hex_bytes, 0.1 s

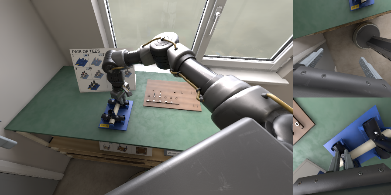R -149 579 446, 0 100 0, -50 0 -86, 15. L -420 322 135, 0 100 0, 82 0 -57, 110. Base. Camera 655, 0 77 63, 100 0 0

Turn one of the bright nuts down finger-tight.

7FE7F77FB8027FF540DE0800800800800800800000800800800
